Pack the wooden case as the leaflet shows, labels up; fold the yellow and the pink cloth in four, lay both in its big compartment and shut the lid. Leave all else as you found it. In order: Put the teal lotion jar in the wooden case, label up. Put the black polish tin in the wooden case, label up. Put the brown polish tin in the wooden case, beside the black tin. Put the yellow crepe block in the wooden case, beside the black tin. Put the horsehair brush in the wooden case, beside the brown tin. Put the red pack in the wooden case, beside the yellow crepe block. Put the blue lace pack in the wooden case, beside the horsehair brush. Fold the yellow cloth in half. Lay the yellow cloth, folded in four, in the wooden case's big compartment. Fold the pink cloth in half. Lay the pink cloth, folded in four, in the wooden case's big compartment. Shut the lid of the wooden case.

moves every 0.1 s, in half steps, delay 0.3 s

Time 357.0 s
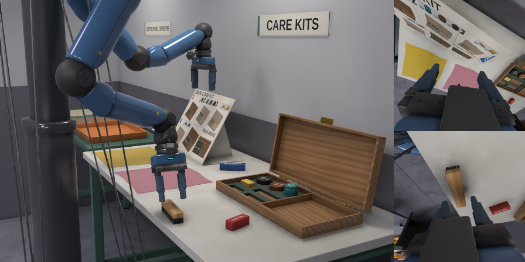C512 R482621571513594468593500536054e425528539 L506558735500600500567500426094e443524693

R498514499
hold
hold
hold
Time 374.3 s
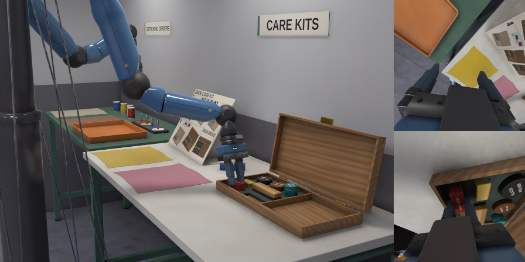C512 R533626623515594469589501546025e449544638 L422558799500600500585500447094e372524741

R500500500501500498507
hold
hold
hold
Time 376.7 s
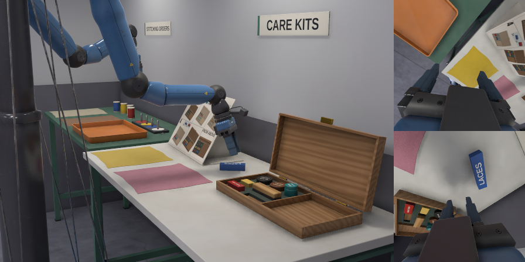C512 R536613678532594490530500595032e446544648 L421558799500600500585500447094e372524741

R502528525500490500500
R499518510
R499508502
hold
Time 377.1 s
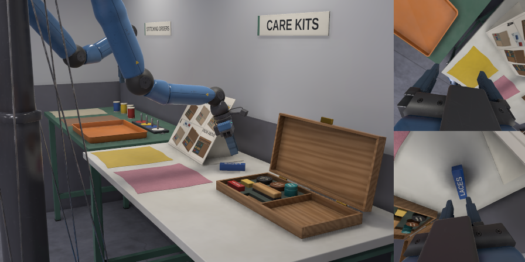C512 R537617692534594496512500599032e450542653 L421558799500600500585500447094e372524741

hold
hold
hold
R500512503500498500516
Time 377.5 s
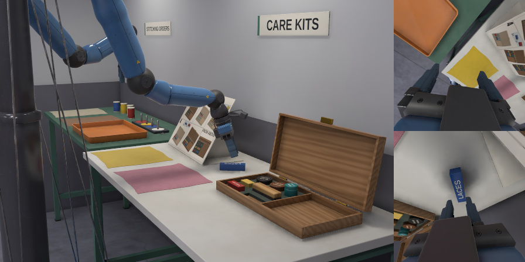C512 R536618692534594496511500599032e451541654 L422558799500600500585500447094e372524741

R499526504
R499534504
R500540503
R500536500
R500526500
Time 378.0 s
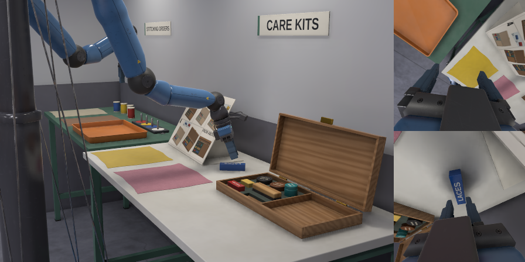C512 R536621693534594497510500599032e452541655 L421558799500600500585500447094e372524741

R498514499
hold
hold
R499498502500500500475
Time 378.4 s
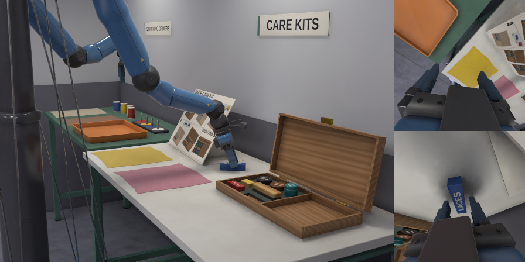C512 R536629693534594497510500599048e455539657 L422558799500600500585500447094e372524741

hold
hold
hold
hold
hold
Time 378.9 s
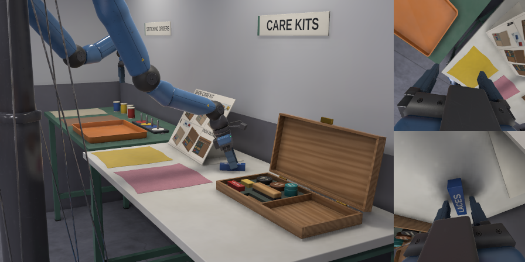C512 R536629693534594497510500599048e455539657 L421558799500600500585500447094e372524741

R500498497
R501488498500500500497
R501474496500502500497
R502460476500506500500
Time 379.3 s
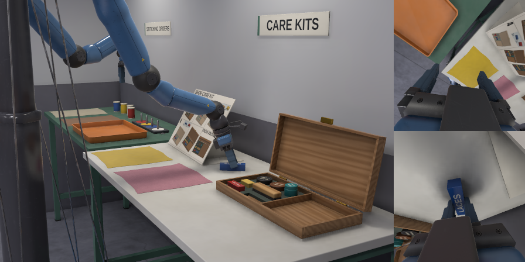C512 R536629693534594497510500599025e455539657 L422558799500600500585500447094e372524741

R503454450500512497500
R507460424500520497500
R510470406500526497500
R512476397500528497500
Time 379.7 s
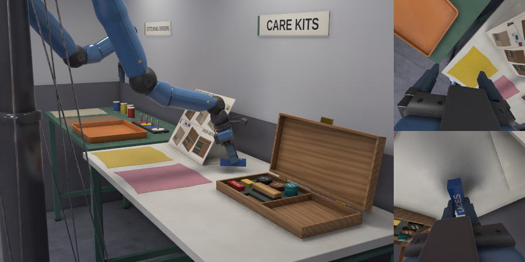C512 R537623689534594496514500599025e453541655 L422558799500600500585500447094e372524741

R509480394500530497500
R511484396498530499500
R511484396498532499500
R508486396497534500500
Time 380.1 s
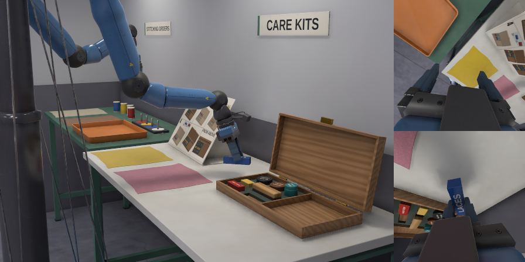C512 R539616669535593489532499595025e447544647 L421558799500600500585500447094e372524741

R508488396497534500500
R511488396499534502500
R508492396500534503500
R508496396499532502500
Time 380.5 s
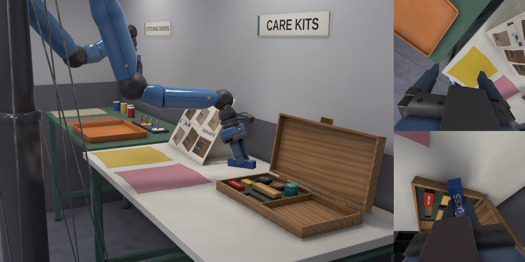C512 R541613646531593480555499584025e445544642 L421558799500600500585500447094e372524741

R509498397499532502500
R509502397502532501500
R509508400502530501500
R507522409502526501500
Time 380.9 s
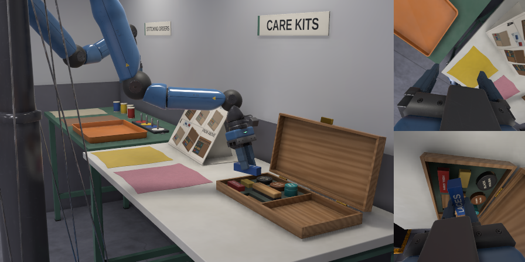C512 R543612622524593473574500567025e449543638 L422558799500600500585500447094e372524741

R509534426500522500500
R505540457500514500500
R500538487
R497524500
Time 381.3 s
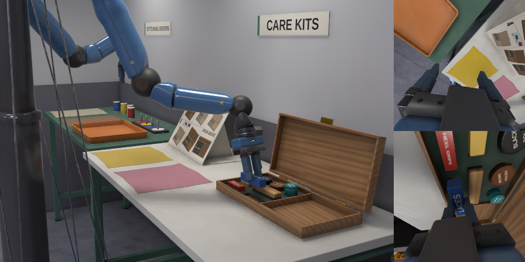C512 R545616601517594471587500549025e458540632 L421558799500600500585500447094e372524741

R499508502
hold
hold
hold
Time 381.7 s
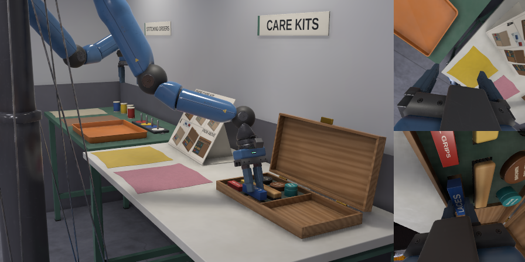C512 R545623598515594470589500546025e463538630 L422558799500600500585500447094e372524741

hold
R503508500
R503516500
R502520501
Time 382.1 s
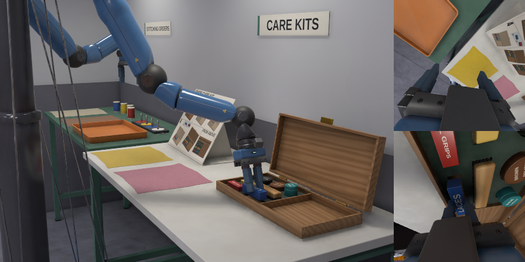C512 R545623598516594470589500546025e463538630 L421558799500600500585500447094e372524741

R499520502
R500512500
R500504500
hold
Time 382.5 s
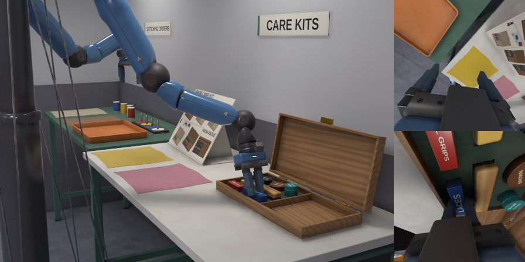C512 R546626598516594470589500546025e465537629 L422558799500600500585500447094e372524741

hold
R500500500500500500507 L500500500500500500460
L500500500500500500460
L500498500500500500460
hold
L498500499500500500460
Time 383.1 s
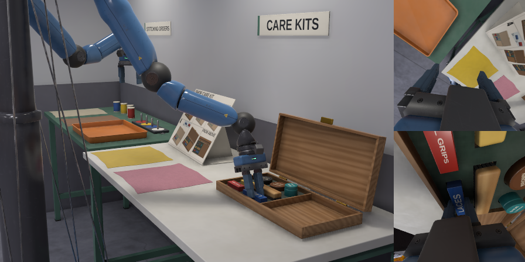C512 R546628598516594470589500546025e467536629 L422558799500600500585500447094e372524741

L498500499500500500472
hold
hold
R500492500 L500502500500502500500
